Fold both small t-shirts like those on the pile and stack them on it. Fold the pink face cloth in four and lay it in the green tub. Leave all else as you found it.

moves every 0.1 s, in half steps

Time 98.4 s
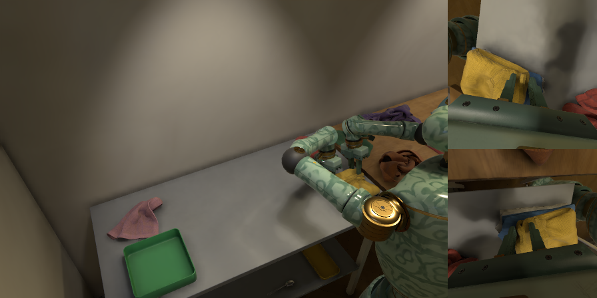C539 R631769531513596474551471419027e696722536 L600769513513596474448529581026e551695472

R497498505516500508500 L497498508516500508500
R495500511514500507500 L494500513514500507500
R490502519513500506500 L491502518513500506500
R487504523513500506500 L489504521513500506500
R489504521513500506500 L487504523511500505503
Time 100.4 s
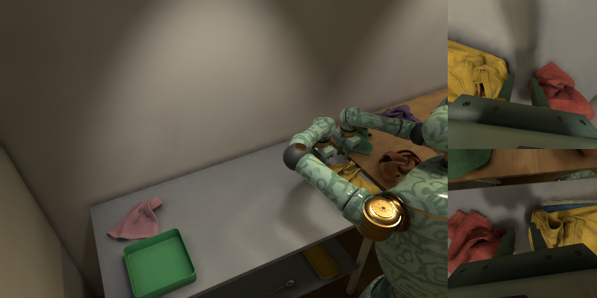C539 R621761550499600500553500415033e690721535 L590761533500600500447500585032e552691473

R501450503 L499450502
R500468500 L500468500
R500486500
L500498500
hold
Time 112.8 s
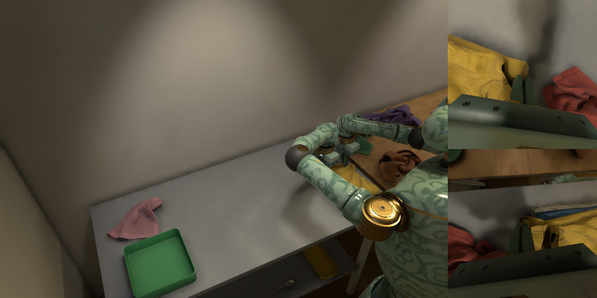C539 R624773546507598484553483417004e689726533 L597769527507599487447514584004e554695475

R496504507484500492500 L490510515481500490500
R496506507484500492500 L491516511481500490500
R497510505484500492500 L492518509482500491500
R495508504484500492500 L493518510481500492500
R495510504484500492500 L492518512479500491500
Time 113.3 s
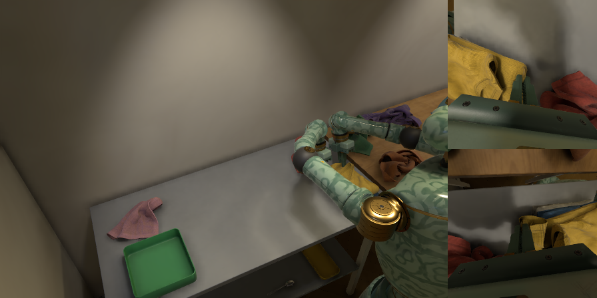C539 R623775548515594469551466421004e679723530 L594773531515594470450533580004e562702480

R498508503486500493500 L491518511481500492500e548544522
R499504502491500496500 L494512506489500495500
R500500500497500498500
L501498498500500500500
hold
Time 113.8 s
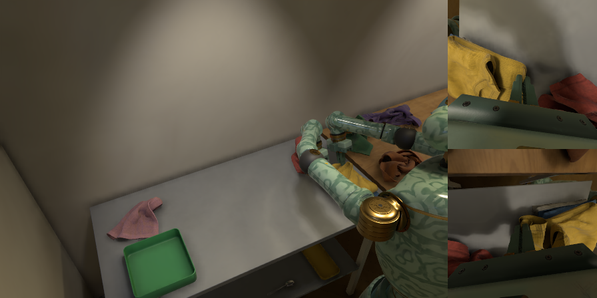C539 R622776548518591463550460423004e672721527 L593775532518591463451541577004e568708483

hold
R500494500497500498500 L500494500497500498500
R499488497495500497500 L501490498493500496500
R498486496493500496500 L501488498491500496500
R498486496491500496500 L502488497492500497500e519512508
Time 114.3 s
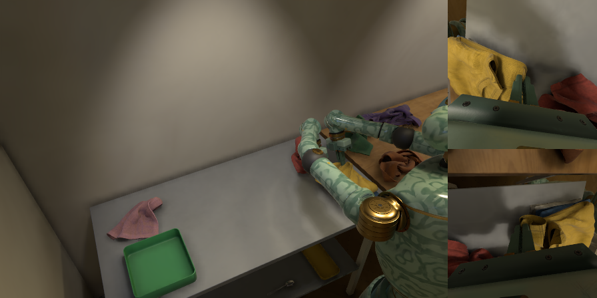C539 R622774548520589459548455425004e669719526 L593773532521589459452546575004e571708484

R502490494 L503490492494500498500e503512499
R506494487 L503496488e488508492
R509498487 L507498486e482506491
R509498487 L509498487
R507498486 L507498486
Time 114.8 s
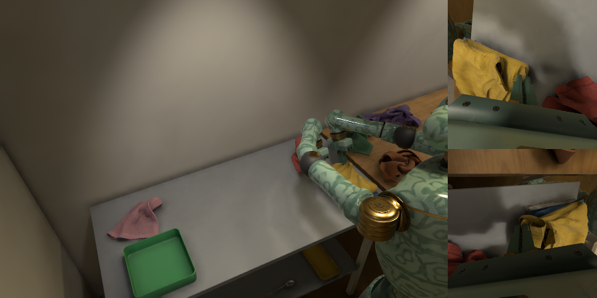C539 R623773545520588458548454426004e671719527 L595772529521588458452547574004e569710483

R507498486 L506498487
R507498486 L506498487
R507498486 L507498486
R507498486 L507496486
R507498486 L506496487
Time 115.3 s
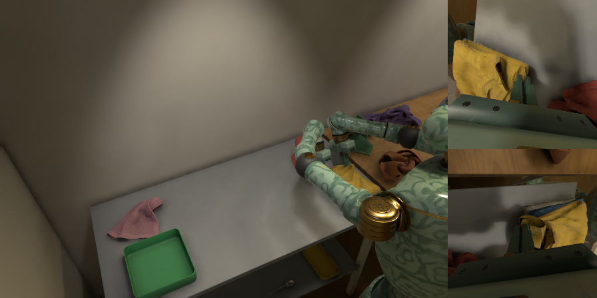C539 R625772542520588458548454426004e677721529 L596772526521588458452547574004e565710481

L504498491
hold
hold
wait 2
R498498503 L499500504502500501500
R495500508502500501500 L496500509
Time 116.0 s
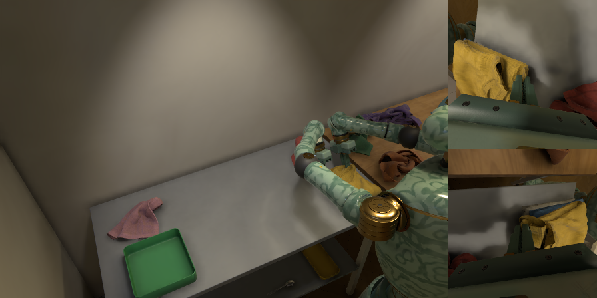C539 R625772542520588458548454426004e678721530 L596772525521588458452547574004e564710480

R494500513 L494500513503500499500
R494500513503500499500 L494500513
R494500513504500501500 L494500513502500501500
R493500514 L494500513503500502500
R493500514 L494500513
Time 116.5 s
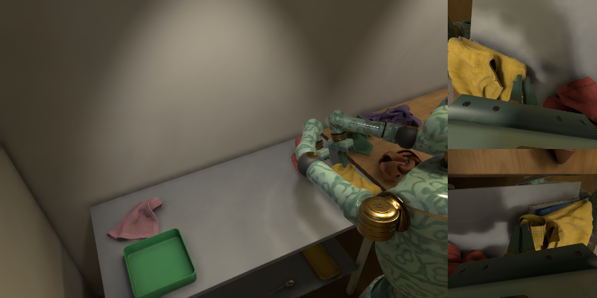C539 R624773545520589460548455425004e674720528 L595772529520589459452545575004e567710482

R494500513503500502500 L494500513503500502500
R495504508505500503500 L495504511505500503500
R497510508508500505500 L497508508507500504500
R497512505509500504500 L497510505509500504500
R497510505509500504500 L497508505509500504500
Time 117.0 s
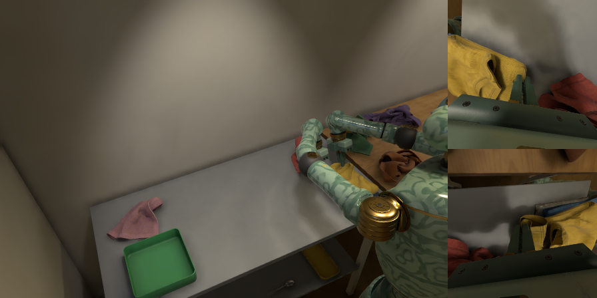C539 R622775548517592464550461423004e673721528 L594774532518592464451540577004e567710482

R498504503 L498504503
hold
hold
hold
hold
R500500500505500503504e511514502 L499500502505500503510
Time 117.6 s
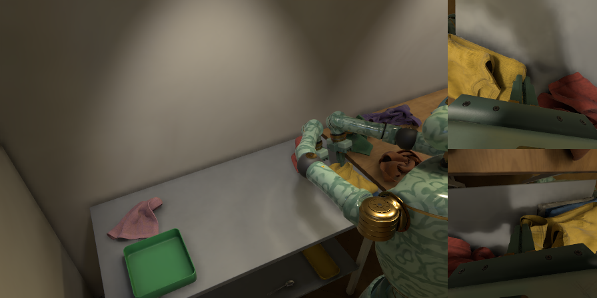C539 R622775548516593466550463422004e674722528 L593775532517593466450538578004e567711481

R499502502511500505508 L498502503513500506508
R498502503514500507500 L498502503514500507500
R498500503516500508506 L498500503514500507503
R498500503514502507500 L498500503514500507500
R497500505514500507500 L497500505514500507500
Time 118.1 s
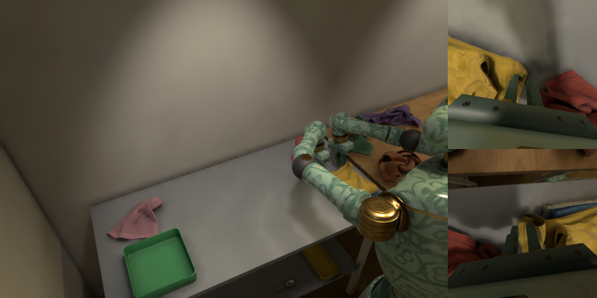C539 R621776550511597478551475418018e680726529 L593775533511597477448525582017e561710479

R493502510516500508500 L493502510516500508500
R493506514516500508500 L492504516516500508500
R491506518516500508500 L491506521516500508500
R490506519518500509500 L490508519519500508500
R491506518518500509500 L488508518519500508500
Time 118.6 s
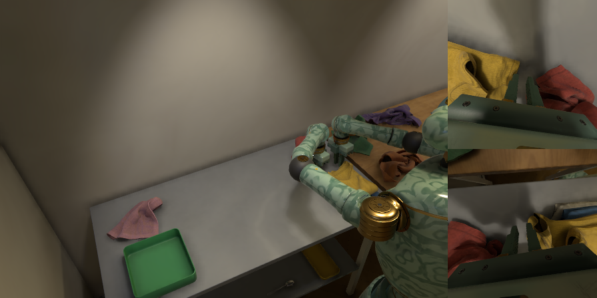C539 R619777554504600492553492415018e684729530 L590777538504600492447509584017e558710477

R492502516516500508505 L489502517516500508506
R495480511507500504500 L493480510
R499458502498500499505 L497458501500500500504
R501446496495500497500 L496446495493500496500
R502446494493500496505 L497446493492500495505
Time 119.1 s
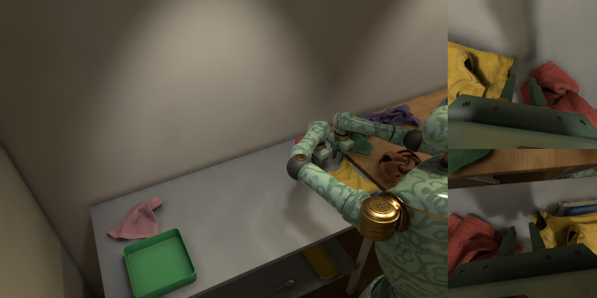C539 R618771556501600497553497415028e684726531 L588771540502600497447504585028e556707476

R503446495492500497500 L496446495492500497500
R504448493491500496511 L498450492492500497511
R510458481487500494500 L505458477487500494500
R517468466482500491511 L511470462482500491512
R521474457479500489500 L516476453479500489500
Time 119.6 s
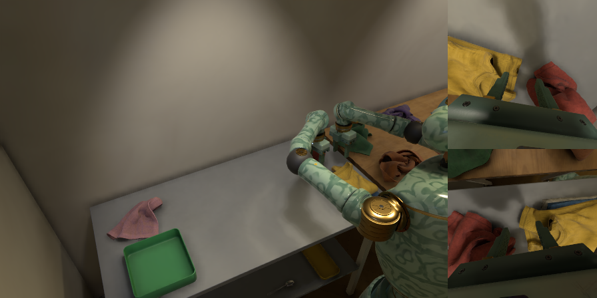C539 R620760552506599487552486416055e684717534 L589760535507599487448515584056e556700476

R521476457479500489500 L515476455478500490500
R514484471486500493500 L510484471486500493500
hold
hold
L501498498
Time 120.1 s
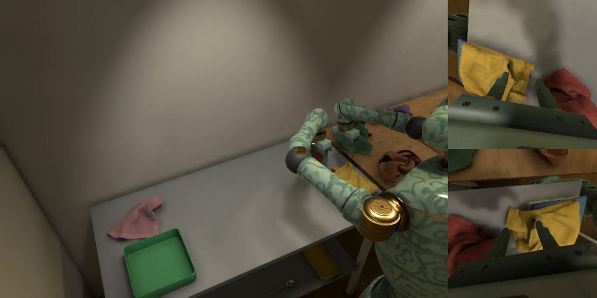C539 R623756546511597477551475418055e684714535 L591756529512597477448526582056e555698475

hold
hold
R504500486493500496503 L508502488492500497500
R508502474486500493504 L514504478486500493503
R511502469482500491500 L516504472482500491500
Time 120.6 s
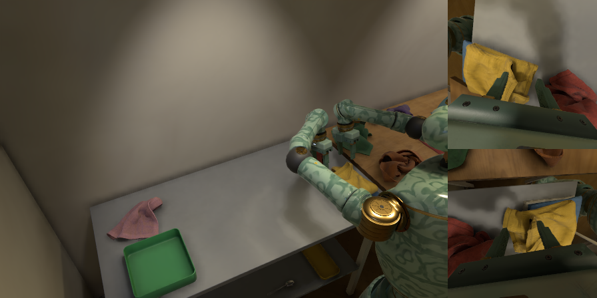C539 R623757544513595472551469419059e684713535 L592757527514595472449531580059e555699476

R512502467481500490500 L517504470481500490500
R511502469481500490500 L517504470479500491500
R510500471482500491500 L518504473481500492500
R508500481489500495503e499490502 L511502483489500495500
L504500493497500498503
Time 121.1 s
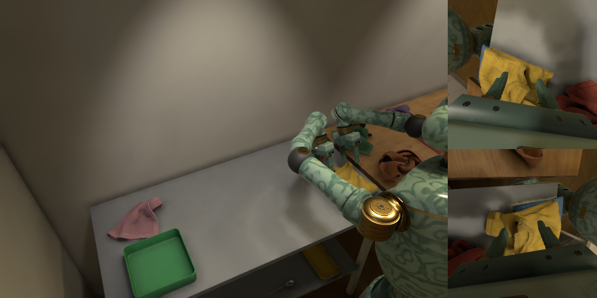C539 R626757537520589458548454425062e683711535 L596758521521588458452547574059e557700477

hold
hold
hold
hold
R503510495507500504500 L503510495508500503500
R504522491514500507500 L505522492514500507500
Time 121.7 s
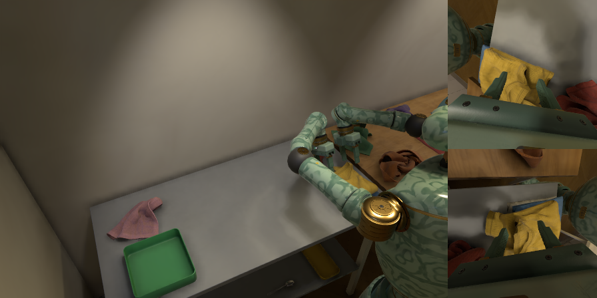C539 R626758536519589459548455425062e684712535 L596759520521589459452545575062e556700476

R506528487516500508500 L507528490516500508500
R505528489516500508500 L508528491516500508500
R505528492513500506500 L505528492513500506500
R504528493508500505500 L504528493509500504500e491508492
R503530495507500504500 L503530495508500503500
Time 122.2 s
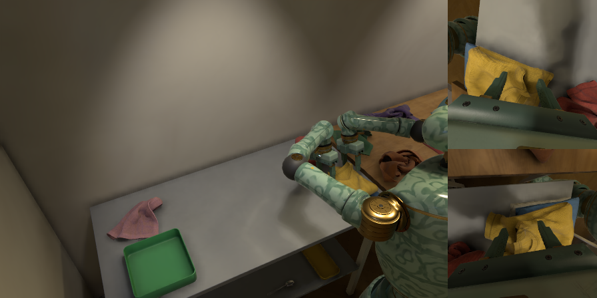C539 R627766534514595471550468420062e691719535 L598766518515594471449533580062e552704473

R503530495505500503500 L502528497507500504500
R501518496 L501518496
hold
R501498498500500500497
R501498498500500500490 L500498500500500500489
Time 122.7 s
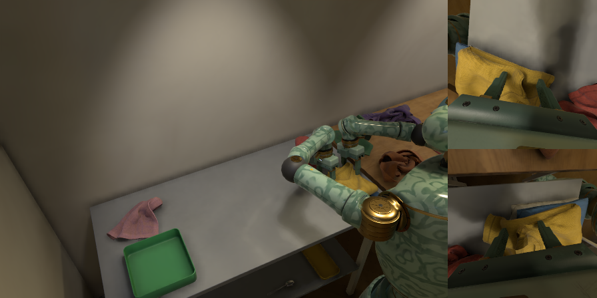C539 R627770533512596473551471419058e692722535 L598770518513596474449529581062e551705472

hold
R501500498500500500497 L501500498
hold
hold
R500498500500500500492 L500498500500500500490
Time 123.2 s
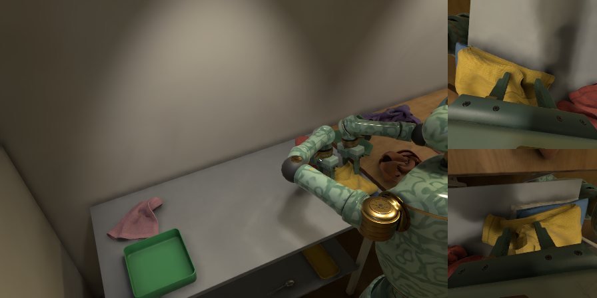C539 R628770533512596473551471419049e692722535 L598771518513596474449529581051e551705472

R500500500 L501498498
R501500498
hold
hold
hold
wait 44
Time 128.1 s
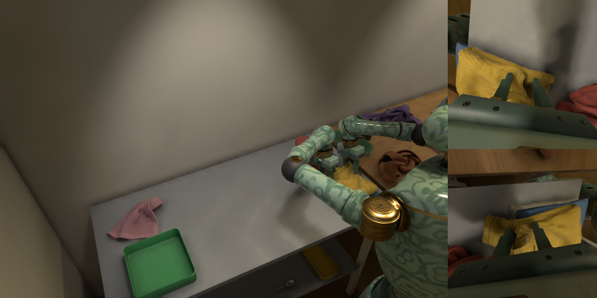C539 R628770533512596473551471419041e692723535 L598770518513596473449529581041e551705472

R499498497500500500490 L501500498500500500490
hold
R501500498
hold
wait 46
R501498498500500500490 L501500498500500500490
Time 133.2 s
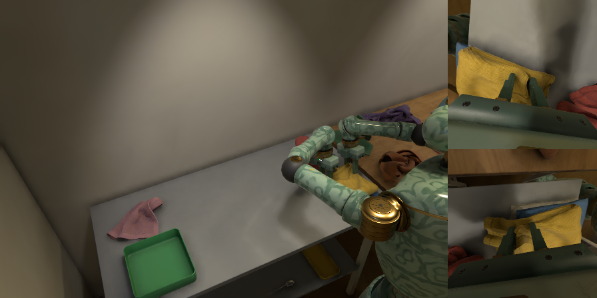C539 R628770533512596473551471419031e692723535 L598771518513595473449530581031e551705472

hold
R501500498
R501500498500500500497
hold
hold
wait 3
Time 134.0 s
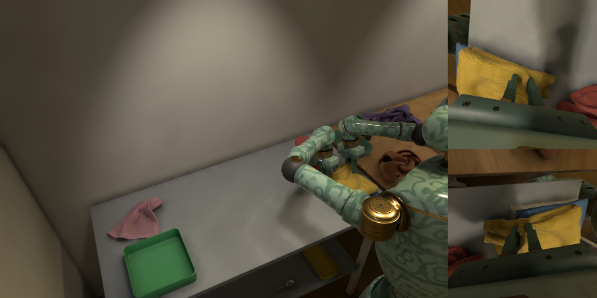C539 R628770533512596473551471419018e692723535 L598771517513595473449530581021e551706472

R498500499500500500503
hold
hold
R501498498502500501497
hold
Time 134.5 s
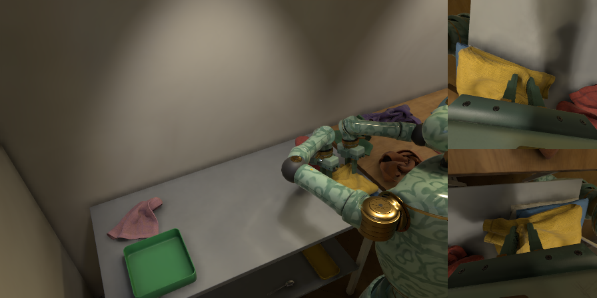C539 R628770533512596474551471419021e692723535 L598771517513595473449530581021e551706472

R501500498500500500509
hold
hold
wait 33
R501498498500500500490 L501498498500500500490
hold
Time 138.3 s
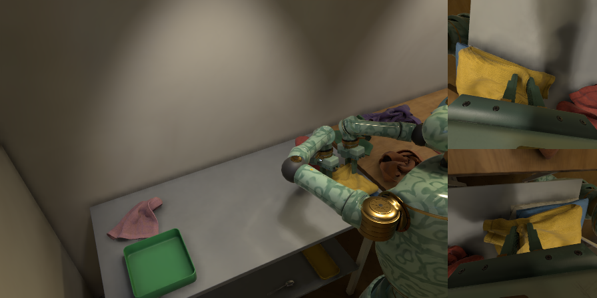C539 R628770533512596473551471419020e692723535 L598771517513595473449530581013e551706472

L501500498
R501500498 L501500498500500500497
hold
L500500500500500500504
R500500500500500500495 L500500500500500500495
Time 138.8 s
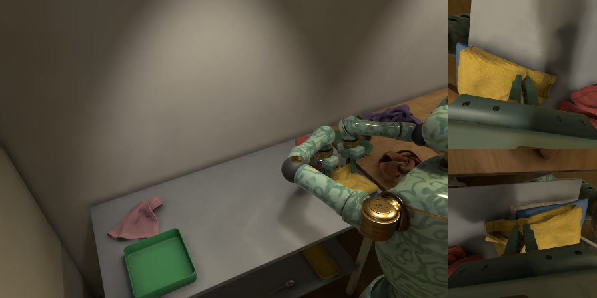C539 R628770533512596473551471419010e692723535 L598771517513595473449530581007e551706472

R501500498500500500495
L501500498
hold
L498502499
R500500500501500498490
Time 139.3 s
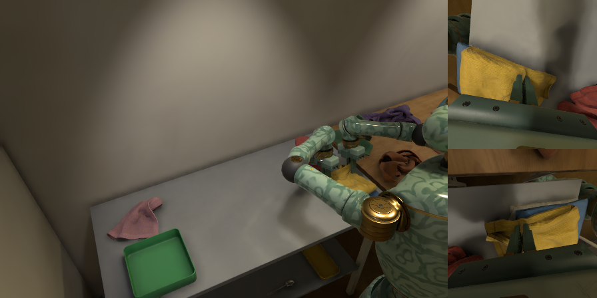C539 R628770533512596473551471419005e692723535 L598771517513595473449530581004e551706472

hold
hold
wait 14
R502486497 L501486496
R503472495 L502470494
R504462493 L504460493
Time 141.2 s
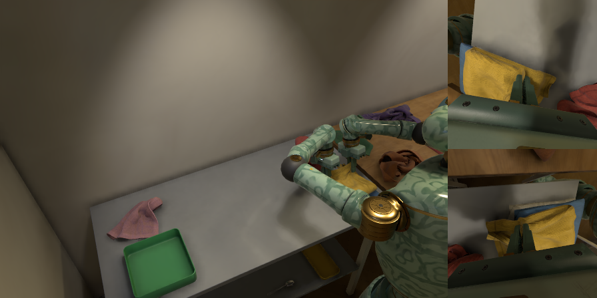C539 R628767533513596474551471419005e693720535 L598768517513595473449530581004e551704472

R504460491 L505458492502500501500
R507452486502500501500 L508450484504500501500
R511444479505500503500 L510444478504500501500
R514440475505500503500e517466511 L514440475505500503500
R514444475505500503500 L514442475505500503500
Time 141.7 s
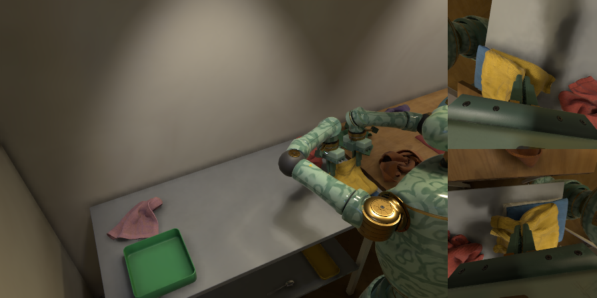C539 R630755528511597477551475418005e696712538 L601755513512597477448526582004e548695470

R508464484 L510464485
L503486495
hold
hold
L501498498
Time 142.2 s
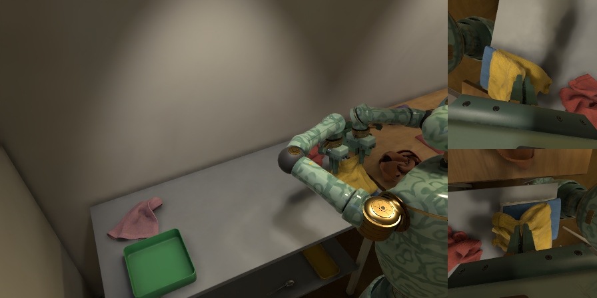C539 R631750526510597478551476418005e697709539 L602750511511597478448525582004e547691469

R501498498
hold
R499504502 L500504500
R496522509498500499500 L495524508498500499500
R491544518495500497500 L491546518497500498500
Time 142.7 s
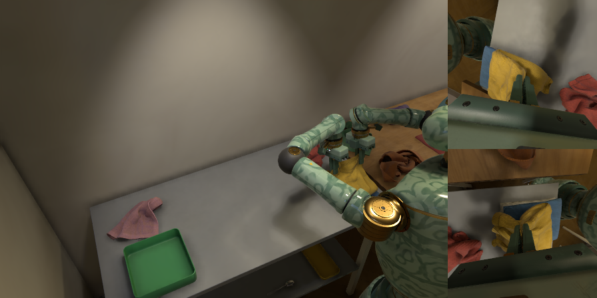C539 R631752527510597478551476418005e697710539 L601752511512597478448525582004e547693469

R486558525493500496500 L487558523494500498500
R487560523 L487558523494500498500
R492548516502500501500 L489548517500500500500
R496536509507500504500 L493536510504500501500
R496528507510500507500 L496528507508500503500
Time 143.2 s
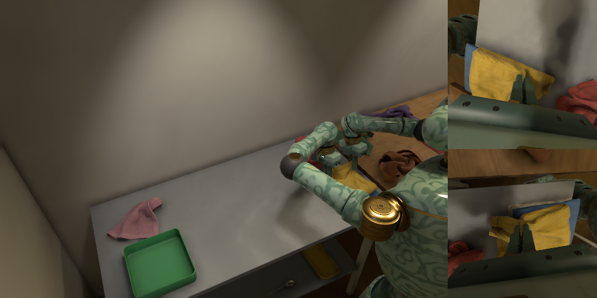C539 R628765532511596476551474418005e694719536 L599765517513596475449528581004e550702471

R498526506511500505510 L497526505507500504500
R499516504509500504506 L499516504
R499506502505500503507 L500506500
R500498500503500502500
R501498498503500502510
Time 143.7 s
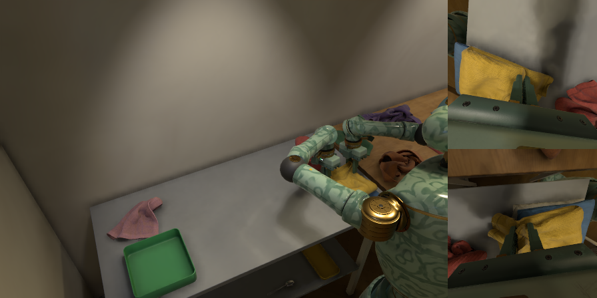C539 R628769533508598482552481417022e695723535 L598769517511597478448525582004e550704471

R501498498e504508498
R501498498502500501500
hold
hold
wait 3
R500498500502500501494
